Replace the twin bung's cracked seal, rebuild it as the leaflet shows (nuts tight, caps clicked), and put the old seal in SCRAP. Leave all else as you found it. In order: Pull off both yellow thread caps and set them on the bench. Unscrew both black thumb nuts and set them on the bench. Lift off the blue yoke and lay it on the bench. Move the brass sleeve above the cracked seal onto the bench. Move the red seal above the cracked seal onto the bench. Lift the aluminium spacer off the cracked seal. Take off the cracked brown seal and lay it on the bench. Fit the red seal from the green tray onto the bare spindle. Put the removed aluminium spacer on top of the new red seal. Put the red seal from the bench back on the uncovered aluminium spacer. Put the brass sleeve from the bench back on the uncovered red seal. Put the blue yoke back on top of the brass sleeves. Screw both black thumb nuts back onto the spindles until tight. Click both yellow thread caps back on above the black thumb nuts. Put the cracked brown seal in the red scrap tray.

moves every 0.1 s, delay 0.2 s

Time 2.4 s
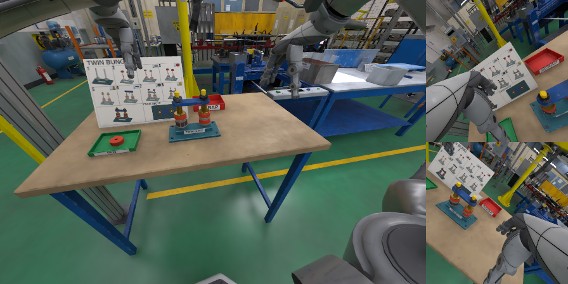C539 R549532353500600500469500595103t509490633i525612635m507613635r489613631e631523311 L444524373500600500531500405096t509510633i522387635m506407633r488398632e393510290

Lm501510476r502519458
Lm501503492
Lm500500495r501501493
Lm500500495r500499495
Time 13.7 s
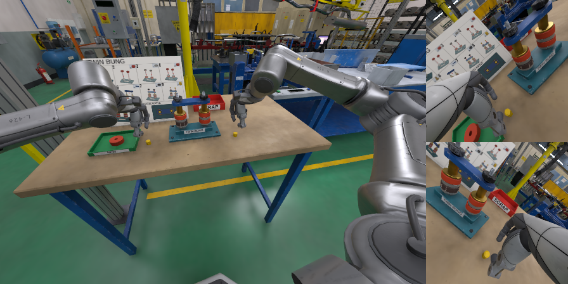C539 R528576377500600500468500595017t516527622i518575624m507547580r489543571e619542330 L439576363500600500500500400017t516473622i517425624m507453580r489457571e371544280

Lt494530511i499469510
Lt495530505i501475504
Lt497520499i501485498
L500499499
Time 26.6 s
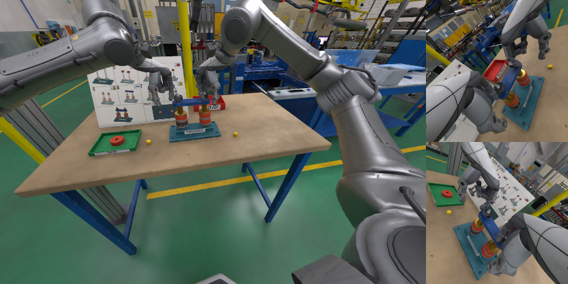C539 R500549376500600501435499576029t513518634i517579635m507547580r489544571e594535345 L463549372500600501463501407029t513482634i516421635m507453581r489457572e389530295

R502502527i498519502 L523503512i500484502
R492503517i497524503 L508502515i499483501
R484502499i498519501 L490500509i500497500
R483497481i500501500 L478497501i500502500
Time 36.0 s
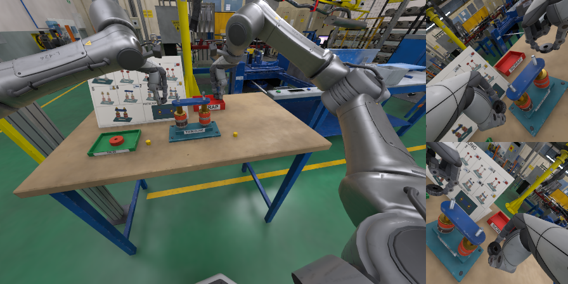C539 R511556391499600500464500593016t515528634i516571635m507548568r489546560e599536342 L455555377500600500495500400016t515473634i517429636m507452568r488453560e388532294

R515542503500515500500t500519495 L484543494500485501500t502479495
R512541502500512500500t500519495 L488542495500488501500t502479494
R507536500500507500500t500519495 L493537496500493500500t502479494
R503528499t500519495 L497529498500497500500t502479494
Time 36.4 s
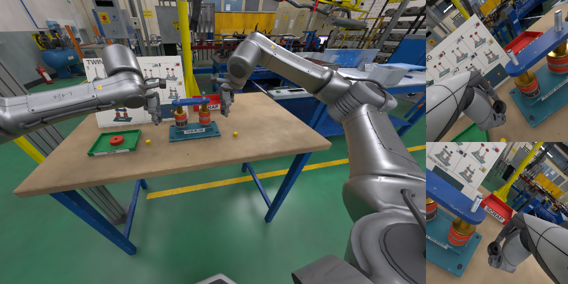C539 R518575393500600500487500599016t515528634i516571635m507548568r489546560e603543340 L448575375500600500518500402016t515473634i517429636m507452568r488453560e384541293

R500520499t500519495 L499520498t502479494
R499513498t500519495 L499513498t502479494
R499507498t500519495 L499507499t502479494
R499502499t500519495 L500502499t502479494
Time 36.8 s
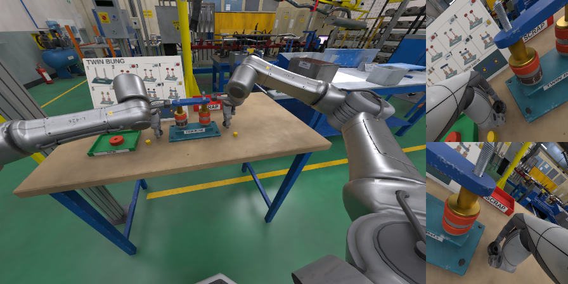C539 R519586393500600500491500600016t515528634i516571635m507548568r489546560e604546340 L447586375500600500523500403016t515473634i517429636m507452568r488453560e383547293

Rt500519495 Lt502479494
Rt500519495 L500499499t502479494
Rt500519495 L499499499t502479494
Rt500519495 Lt502479494
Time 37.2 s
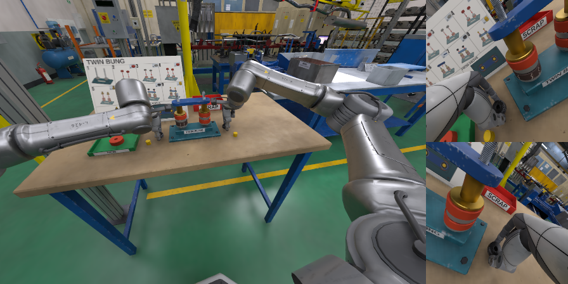C539 R519588393500600500490500600016t515528634i516571635m507548568r489546560e604548340 L447588375500600500523500403016t515473634i517429636m507452568r488453560e383548293

Rt500519495 Lt502479494
Rt500519495 L499499499t502479494
Rt500519495 Lt502479494
Rt500519495 Lt502479494
Rt500519495 Lt502479494
Rt499519495 Lt502479494
Rt499515496i502485495 Lt502484496i502516495
R500498499t500505499i501495499 Lt500495499i500506499
R500497499t500499500i500501500 L499498499t500501500i500499500
hold
Ri500501500 Li500499500
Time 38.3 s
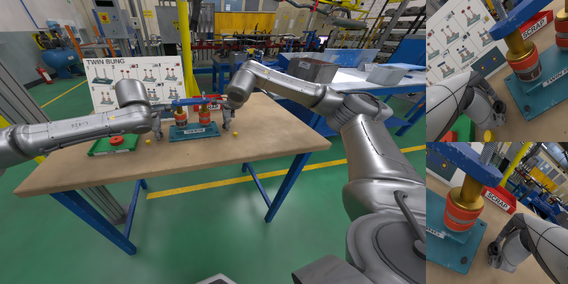C539 R519588393500600500490500600017t515527634i516572635m507548568r489546560e605547340 L446588375500600500523500403017t515474634i517429636m507452568r488453560e383548293

Rt500499500 L500498499t500501500
R500497499t499497500i500502500 L500497499t499503500i500498500
R499493499t499493500i500508500m500499504r500499503 L500491499t499506499i500492499m500501504r500501503
R499488499i500509500m500499506r500498506 L500482499t499508499i500490499m500501506r501503506
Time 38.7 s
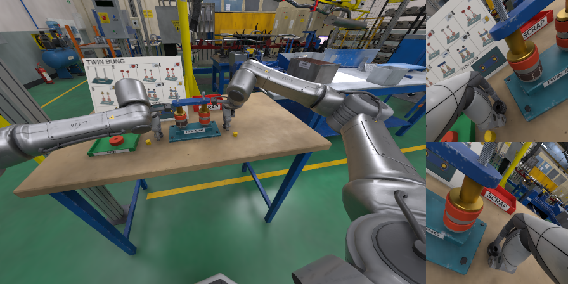C539 R519588393500600500490500600019t514525634i516574636m507548568r489546560e605547340 L446588375500600500523500403020t514475634i517427636m507452568r488453560e383548293

R500481499i500506500m500500507r500497507 L502471499t499509500i500489500m500500506r501503507e505482503
R500475498t500499500m500500507r500498507e495493502 L506462500t499508500i500491500m500500507r500502507e507476504
R500473498m500500506r500499505e493492503 L511454501t499504500m500500506r500500505
R500476499e495492502 L515451503500501500500m500501505
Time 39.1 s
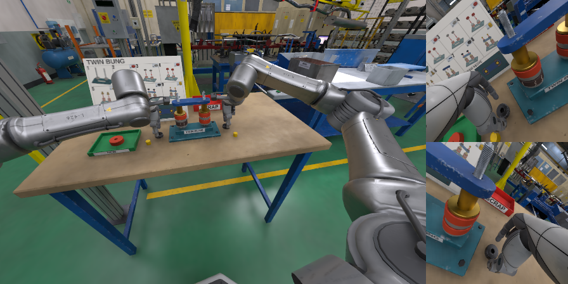C539 R519583393500600500490500600029t513519634i516582636m507547573r489544566e604545340 L447581375500600500523500403032t513483634i517417635m507453573r489456565e384544293

R500485499m500500502e495494502 L518451504r500500502
R499493499r500500501e496499502 L522453505
Rm500500501 L529461507
L538468509500501500500
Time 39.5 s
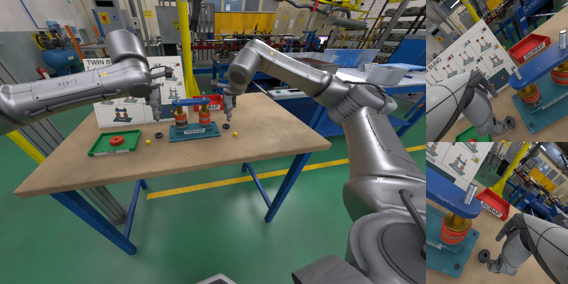C539 R519574393500600500490500600029t513519634i516582636m507547579r489543570e603542340 L453561377500600500522500402038t512487634i517411635m507453580r489456570e390531296

L544479511
L545488511
L541495509
L532498507
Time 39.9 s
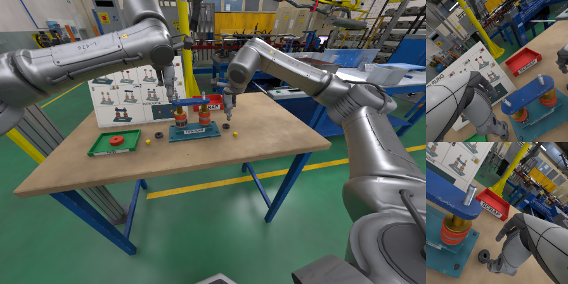C539 R519574393500600500490500600029t513519634i516582636m507547580r489543571e603542340 L469547381500600499521499402038t512487634i517411635m507453580r489457571e406522303

R499499498 L518500504e517498505
hold
hold
L498499498
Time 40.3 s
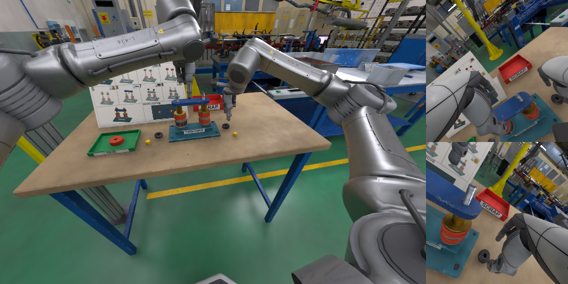C539 R519574393500600500490500600029t513519634i516582636m507547580r489543571e602542340 L483546385500600499521500402038t512487634i517411635m507453580r489457571e418520308

L499500499i500502500
L500507499t501497500i500505500
L499515498
L499518498i499505500
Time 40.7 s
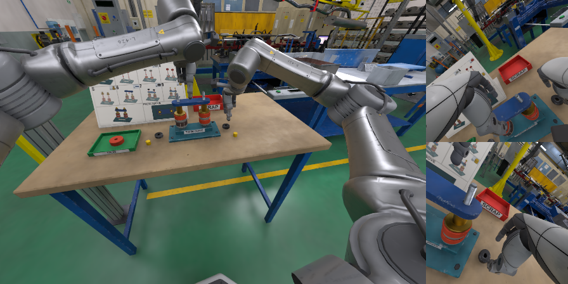C539 R519574393500600500490500600029t513519634i516582636m507547580r489543571e603542340 L483546385500600500521500402038t512487634i517412635m507453580r489457571e418520308

L499516499t500498500i499505500
L500509499t500498500i500505500
L500502498t500498500i500505500
Lt500497500i500505500
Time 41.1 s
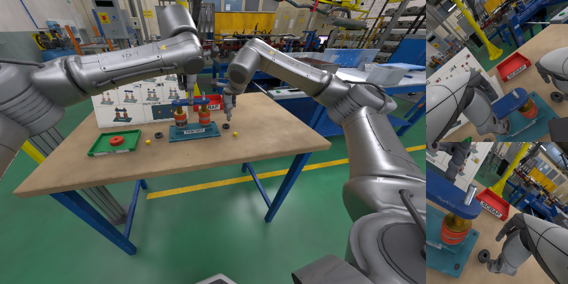C539 R519574393500600500490500600029t513519634i516582636m507547580r489543571e603542340 L483553385500600500521500402032t513484634i516418635m507453580r489457571e417525308

Lt501496500i500505500
Li500501500
Lt500496501
Lt500496501i500499500
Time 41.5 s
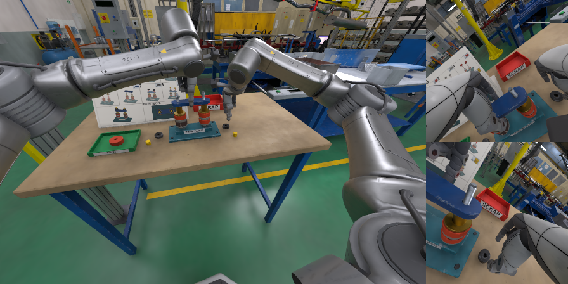C539 R519574393500600500490500600029t513519634i516582636m507547580r489543571e603542340 L483554385500600500521500402027t513481634i516423636m507453580r489457571e417525308

Lt501496500
Lt501494500
Lt501494499i501506499
Lt501487497i502514497m500500497r500500497
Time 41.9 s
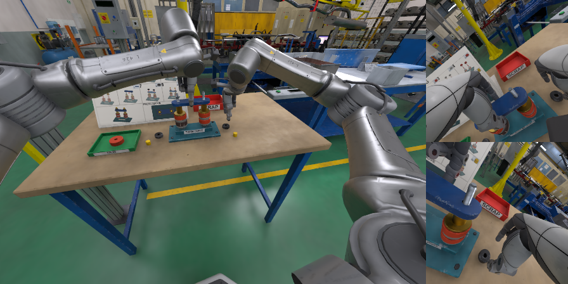C539 R519574393500600500490500600029t513519634i516582636m507547580r489543571e603542340 L483554385500600500521500402023t514477635i516422636m507453580r489457571e417525308

Lt502481495i503522494
Rt500502500i500498500 L499497499t501480495m500500496r500500497
R499498498t500505499i500495499 L499487498t501480495i502521494m500500497r500500497
R499498498500501500500t500501500i500498500 L499475498t501480495m500500497r500500497
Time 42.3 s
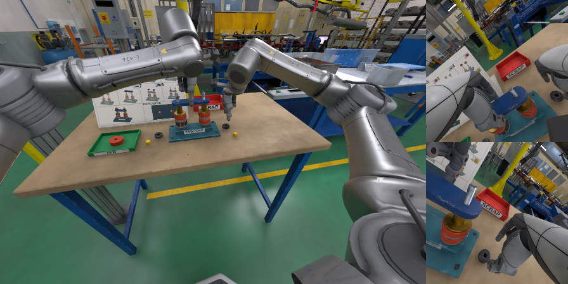C539 R519574393500600500490500600029t513520634i516582636m507547580r489543571e603542340 L483554385500600500521500402020t514475634i517424635m507453577r489457568e417525308

R499498498 L499464498t501480495m500500497r500500497
R498497497t500499500 L498461495t502480495i503520495m500500497r500499497
R495494493501502501500 L491476481t501480495m500500497r500499497e490487492
R490489488501504502500 L483497466t501480495m500500497r500499497e471498489
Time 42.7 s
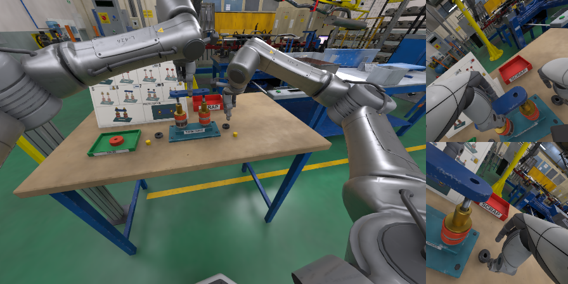C539 R519574393500600500491500600026t514521634i516580635m507547580r489543571e602542340 L482543385500600500521500402020t514475634i516424635m507453573r489456565e418520308

R485485484501505503500 L477512459t502480495m500500497e461508487
R484482482501506504500 L475520459t501480495m500499498r500499498
R484482480501506504500 L474526462t501480495m500499498
R483480478501507505500 L472528465t501480495m500499499r500498499
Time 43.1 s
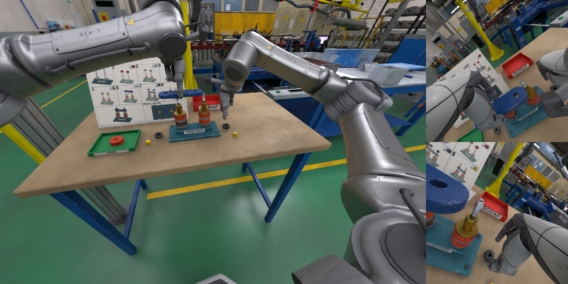C539 R514569388496600501497499600026t514521634i516580636m507547580r489543571e600540342 L475543371500600501521501402020t514475634i516425635m507453569r489455562e408518303

R481480477501507505500 L468529470t501480495m500499499
R480479478501507504500e483484505 L465530474t501480495
R479480479500508505500e481476503 L464532475t501480495
R478480480500509505500e482471501 L463532476t501480495
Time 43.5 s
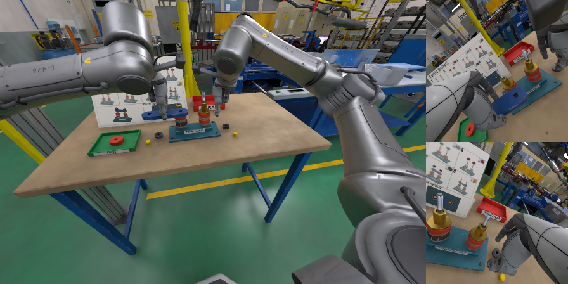C539 R506561379488599504508497600026t514521634i516580636m507547580r489543571e595536344 L463555357500600501521501402020t514475634i516425635m507452568r489453560e391526295

R477482483501509505500e480470500 L464531477t501480495
R476484486501509506500e479469498 L465531478t501480495
R475487492501509506500e477475499 L468533480t501480495
R474489498501509507500e473487503 L475534484t501480495
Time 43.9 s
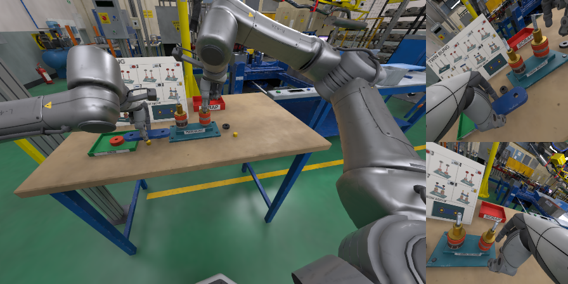C539 R495552371480598508523497597026t514521634i516580636m507547580r489543571e585520344 L445571347500600501521501402021t514475634i516425635m507451568r489453560e372538280

R473495506502509507500e472497506 L486532490t501480495
R474500512502509506500 L496527496t501480495
R476502514501508506500 L500519499t501480495
R479503514501507505500 L501511500t501480495
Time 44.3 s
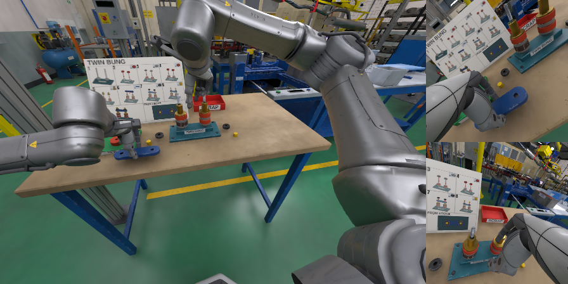C539 R485550373473595512535498594026t514521634i516580636m507547580r489543571e576516345 L438584342500600500521500402021t514475634i516425635m507451568r489453560e366545273

R482503514502506505500 L501505499t501480495
R485503513502505504500 Lt501480495
R492502508501503502500 Lt501480495
Lt501480495
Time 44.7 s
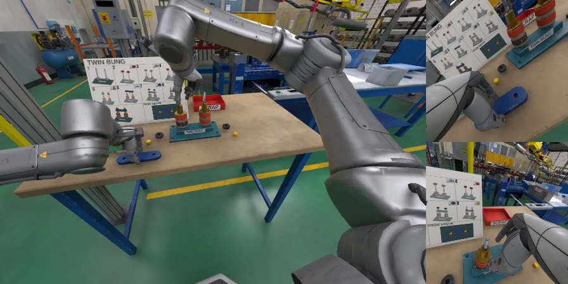C539 R475551379468593517545500589026t514521634i516580636m507547580r489543571e566518347 L438589342500600500521500402020t514475634i516424635m507451568r489453560e366549273

Lt501480495
Lt501480495
Lt501480495
Lt501480495
